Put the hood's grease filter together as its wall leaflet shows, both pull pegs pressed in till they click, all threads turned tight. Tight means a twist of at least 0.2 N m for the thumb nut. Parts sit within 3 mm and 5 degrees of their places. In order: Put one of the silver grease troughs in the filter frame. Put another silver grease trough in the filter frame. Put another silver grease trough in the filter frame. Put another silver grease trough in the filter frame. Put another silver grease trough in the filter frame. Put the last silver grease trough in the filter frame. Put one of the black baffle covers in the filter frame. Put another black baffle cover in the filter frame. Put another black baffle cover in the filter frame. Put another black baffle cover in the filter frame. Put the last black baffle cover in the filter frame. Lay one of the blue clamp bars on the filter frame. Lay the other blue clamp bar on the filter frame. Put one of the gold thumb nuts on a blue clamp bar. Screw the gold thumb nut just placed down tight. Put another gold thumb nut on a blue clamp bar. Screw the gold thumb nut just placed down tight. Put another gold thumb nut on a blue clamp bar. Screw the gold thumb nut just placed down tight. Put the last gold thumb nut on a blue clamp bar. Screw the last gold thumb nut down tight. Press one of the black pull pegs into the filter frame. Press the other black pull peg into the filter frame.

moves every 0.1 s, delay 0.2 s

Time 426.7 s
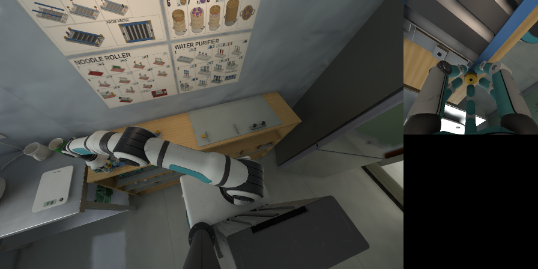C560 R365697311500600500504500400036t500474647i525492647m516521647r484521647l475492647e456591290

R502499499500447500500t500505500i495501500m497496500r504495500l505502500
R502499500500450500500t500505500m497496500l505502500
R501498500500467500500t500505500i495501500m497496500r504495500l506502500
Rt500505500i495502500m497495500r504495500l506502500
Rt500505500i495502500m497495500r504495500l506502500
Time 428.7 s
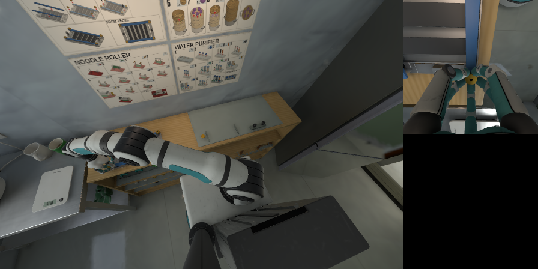C560 R365697311500600500433500426020t500483646i517493646m511515646r490515647l484494647e456591290

R501498499500552500500
R501499499500553501500
R501499499500553501500
R501498499500552500500
R500499499500552500500
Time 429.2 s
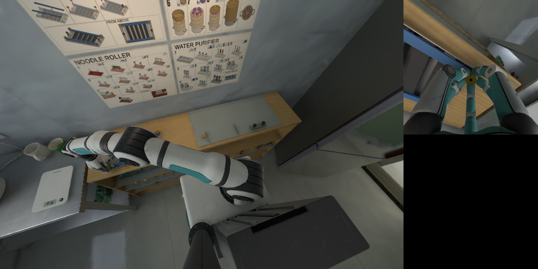C560 R366698311500600500403500523020t500483646i517494646m511515646r490515647l484494647e456591290

R500499499500553500500
R501498499500553501500
R501499499500552501500
R500499499500552500500
R500498500500552500500
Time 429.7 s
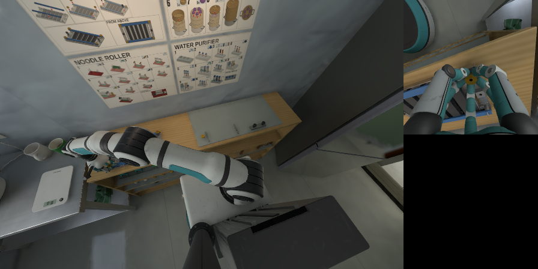C560 R366698311500600500465500593020t500483646i517494646m511515646r490515647l484494647e456591290

R501499500500553500500
R501499500500553501500i484508490m491485490r510482489
R501499500500552501500
R501499500500552500500
R501499500500553500500t500508496i490505494m494491494r506489493l511505494
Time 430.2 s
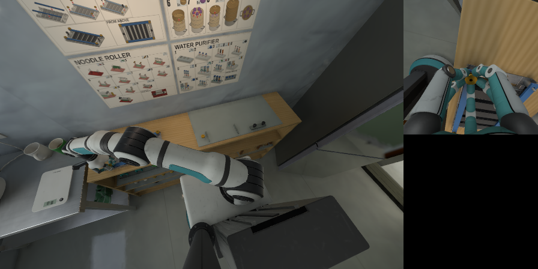C560 R365698311500600500557500582020t500483646i517494646m511515646r489515647l484494647e456591291

R501499500501553500500t500501499i498501499m499498499r501498499l502501499
R501499500501549500500t500499500i501500500m500501500r500501500l499500500
R501499500500530500500
R502499499500511500500t500499500i501500500m500501500r499500500l500499500
R502499499l500499500
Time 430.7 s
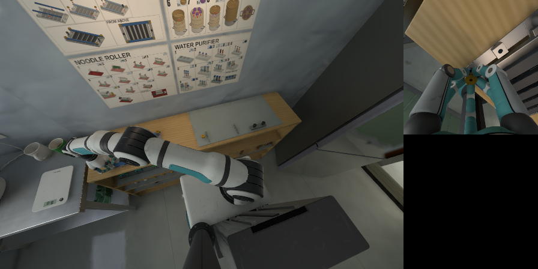C560 R365698311500600500599500510023t500482646i518493647m512516647r489516647l482494647e456591291

Rt500496499i504499499m502503499r497502499l497498499
Rt500493500i507498500m504505500r495506499l493497499
R501499500500486501500r496505499l493498499
R501498500500465501500i503499500m502502500r498503500l496499500
R502498499500452500500t500499500
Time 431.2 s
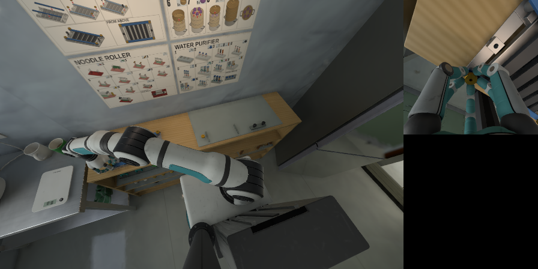C560 R365698311500600500600500500030t500477646i522492646m513519646r486518647l479492646e456591290

R502498499500448500500
R501499499500448500500
R501499500500448500500
R502499499500448500500
R502498500500448500500
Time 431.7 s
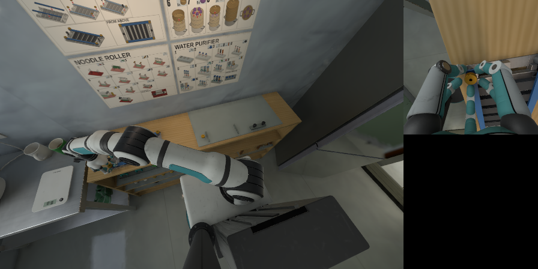C560 R365698311500600500561500579036t500474646i525491646m515521646r484521647l475491646e456591291

R501498499500448500500
R501499499500447500500
R501499499500447500500
R502498500500448500500
R502498500500448500500
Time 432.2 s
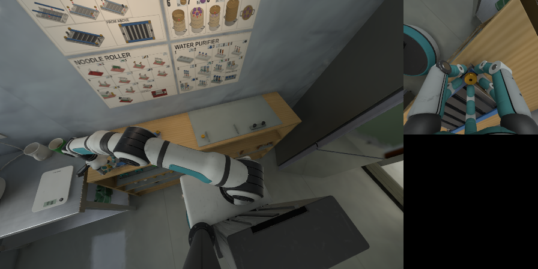C560 R365698311501600500468500595036t500474646i525491646m515521646r484521647l475491646e456591290

R501498500500448500500
R501499499500448500500
R501499499500448500500
R501499499500447500500
R501498499500447500500
